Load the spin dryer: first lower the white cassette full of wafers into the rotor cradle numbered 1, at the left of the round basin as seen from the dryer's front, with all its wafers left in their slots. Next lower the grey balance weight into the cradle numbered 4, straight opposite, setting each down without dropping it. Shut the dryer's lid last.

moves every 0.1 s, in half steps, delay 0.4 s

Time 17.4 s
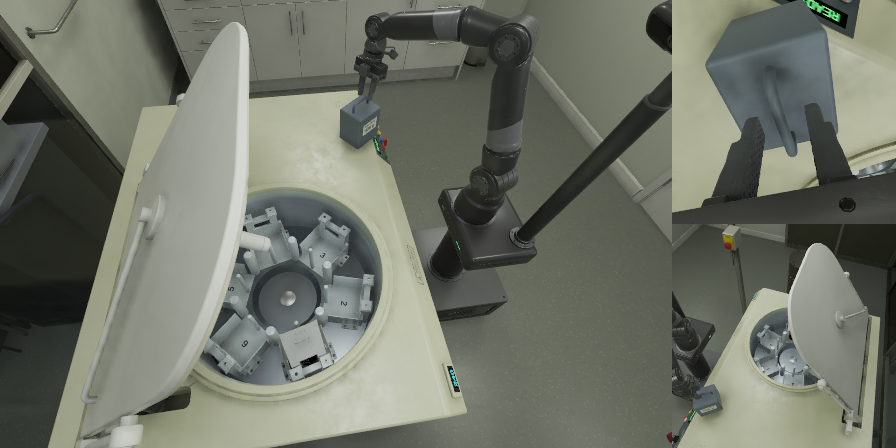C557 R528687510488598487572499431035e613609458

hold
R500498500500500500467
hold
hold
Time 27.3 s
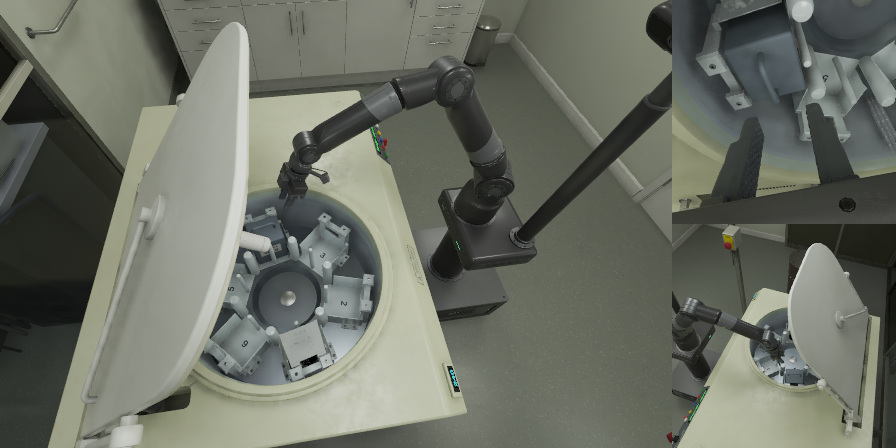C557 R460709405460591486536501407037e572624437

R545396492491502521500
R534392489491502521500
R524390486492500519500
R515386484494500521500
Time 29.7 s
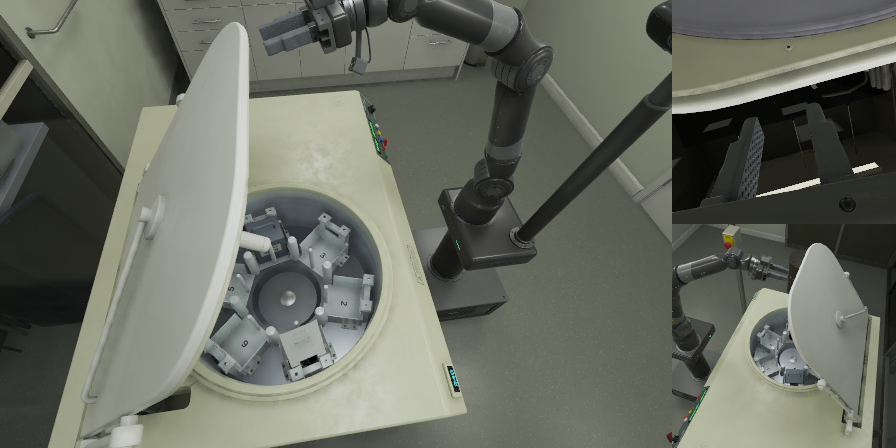C557 R470570383406521473528500404037e608606430

R480510497
hold
hold
hold
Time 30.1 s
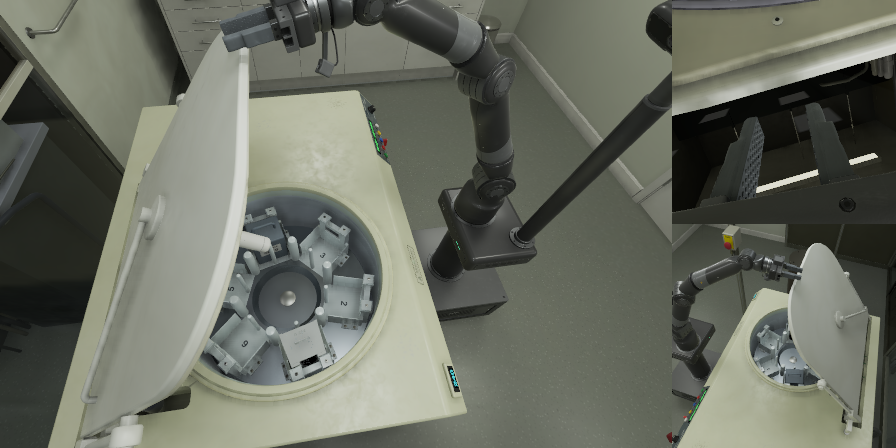C557 R455566379405515473528500404037e589613426

R510516503
R522532504501500496500
R534538506502500494500
R538546504502500491500
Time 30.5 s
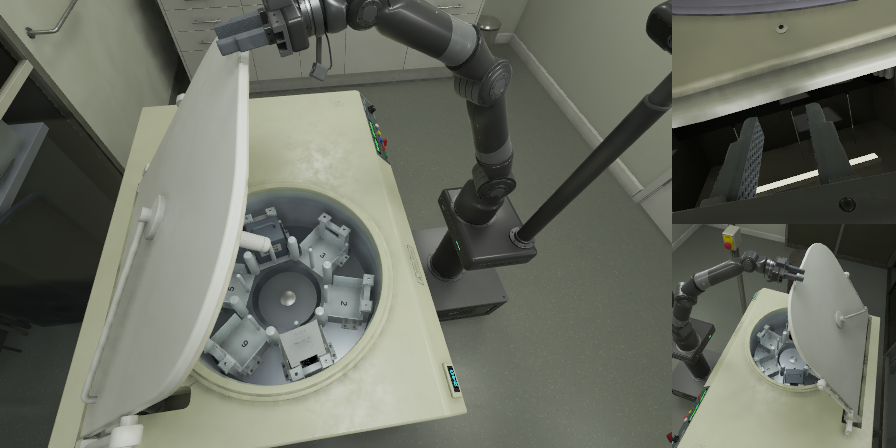C557 R454567379405514473528500404037e587614426

R555560507504500485500
R568574510506500482500
R575586510508500481500
R577592512509500479500
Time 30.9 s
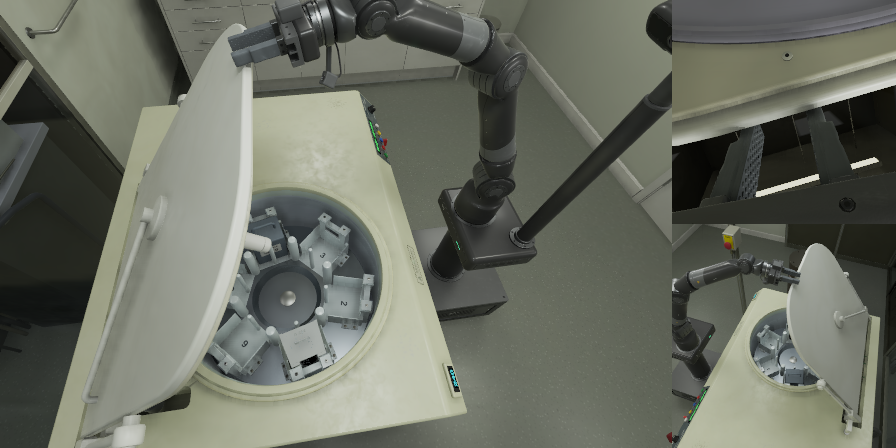C557 R459573380405516473528500404036e595611428

R577596512508502476500
R575598510507502478500
R575596510506500479500
R573598511507498478500
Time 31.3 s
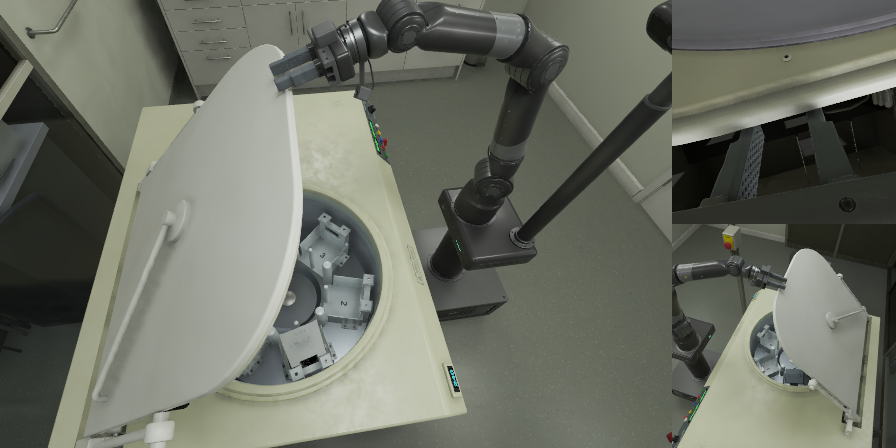C557 R475586382408527473528499404036e615605429

R570598514509500479500
R568598517508500481500
R566598516506500479500
R565600515507500478500
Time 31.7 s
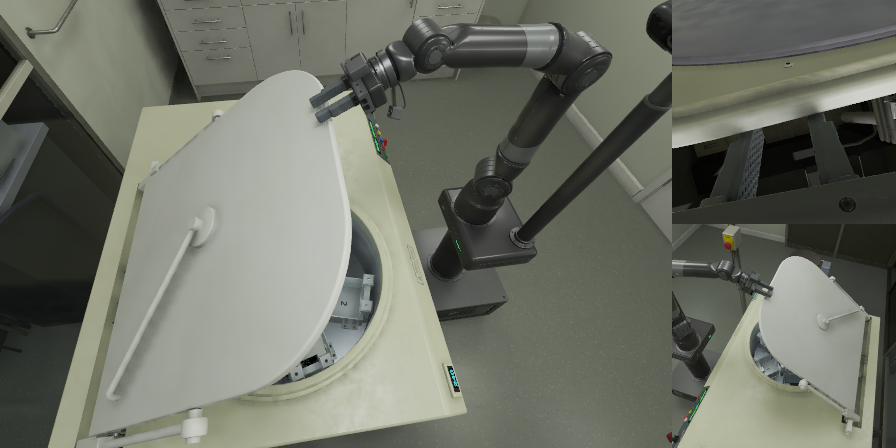C557 R491606384413542475527499404037e635603424

R563602511507500478500
R561602509507500478500e538508487
R557604509507500478500
R552606508509500479500
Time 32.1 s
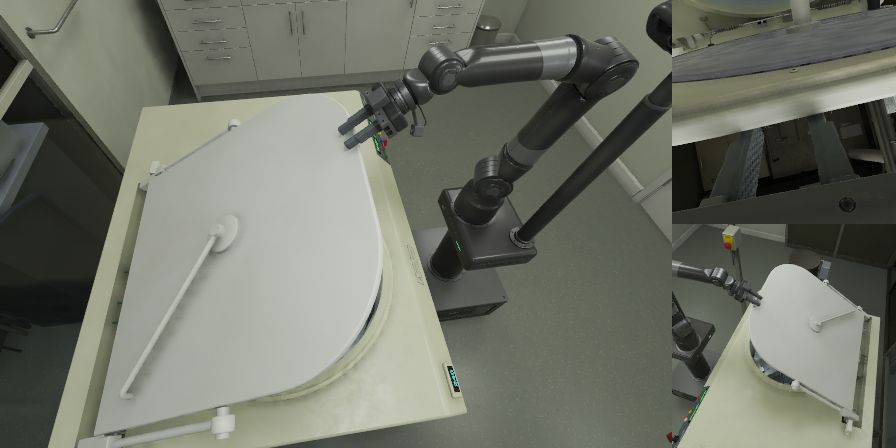C557 R506626386420556477527499404037e649604421

R549608505508500481500
R546608506506500479500
R544610506506500479500
R539610505507498478500
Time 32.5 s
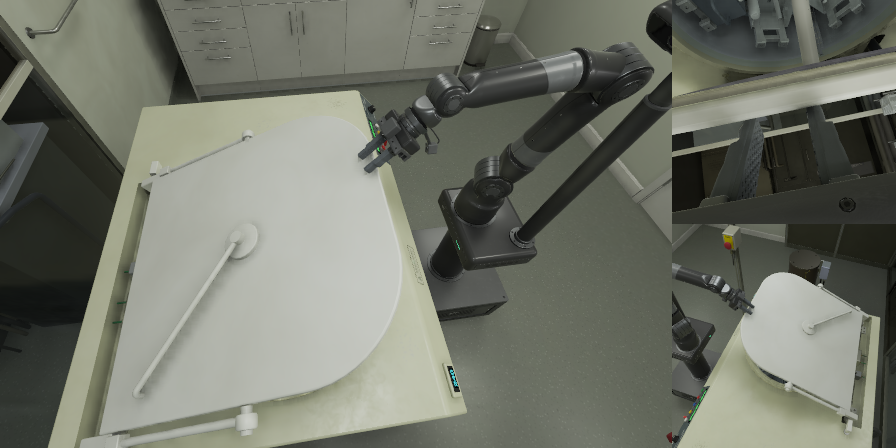C557 R518649388430568480527499404037e657606419

R536612505507498478500
R532612505506500479500
R528610504506500479500
R523604503506500479500
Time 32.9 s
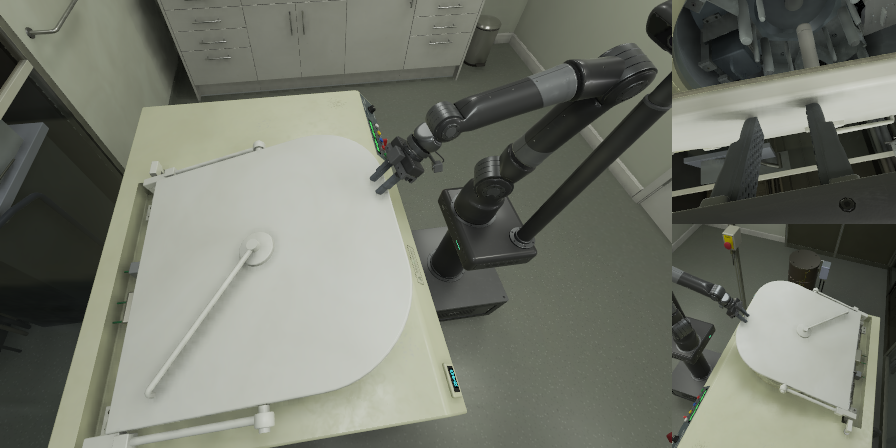C557 R527669389439577483527500404036e660606419

R519586502505500484500
R513566503504500488500
R507546501503500492500
R504536501502500494500
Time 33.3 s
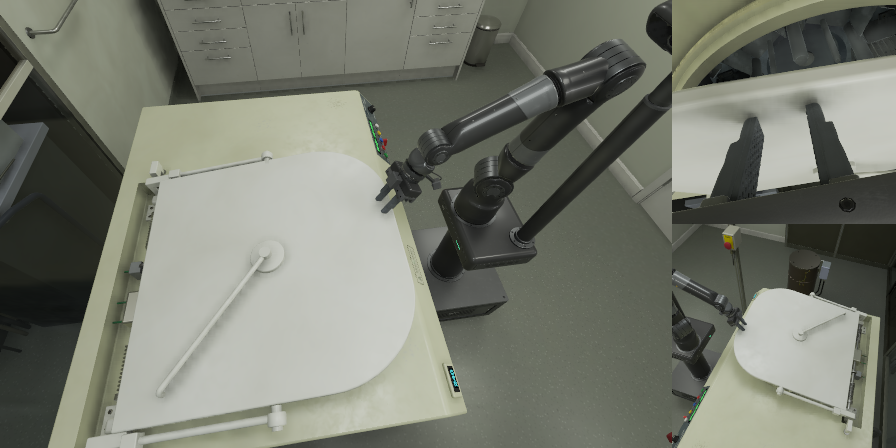C557 R534696390454588487527500404036e653605420

R504530501502500494500
R504530501502500494500
R504528501501500496500
R503526500501498496500
